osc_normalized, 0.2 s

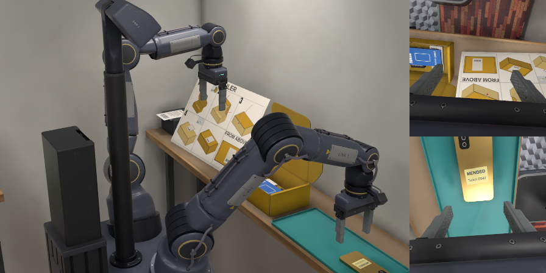R 490 -322 83, 0 0 -100, -100 -1 0, 82. L 426 303 277, 0 0 -100, 0 100 0, 110. Base. Camera -553 -1352 939, 46 80 -38, 87 -50 -1

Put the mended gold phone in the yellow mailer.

[-0.002, -0.208, -0.019, 0.000, 0.000, 0.000, -0.50, 0.000, 0.000, 0.000, 0.000, 0.000, 0.000, -1.00, 0.000, 0.000, 0.000]
